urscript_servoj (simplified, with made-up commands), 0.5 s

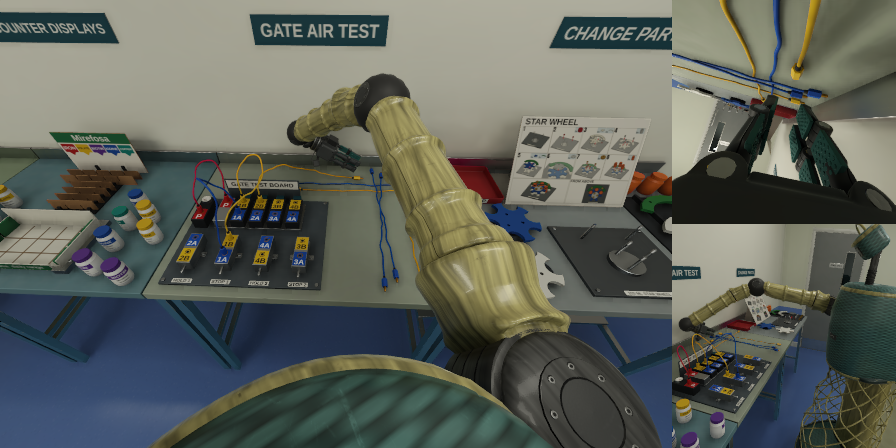R joints 102 22 25 52 -78 -102 -40, 855 -545 84, -50 -72 -49, 82 -57 0, 28. Torso joints 681. Base. Head -30 46. Camera 121 -41 670, 60 -35 -72, -50 -87 0
servoj([1.7828, 0.3828, 0.4418, 0.9154, -1.3698, -1.7784, -0.7000])
rq_move(192)
set_torso([0.681])
set_base([0.000, 0.000, 0.0000])
set_head([-0.5254, 0.8080])

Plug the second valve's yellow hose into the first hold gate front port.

servoj([1.7294, 0.3461, 0.3929, 0.8923, -1.4154, -1.7636, -0.7044])
set_base([0.000, 0.000, -0.0004])
set_head([-0.5225, 0.8071])
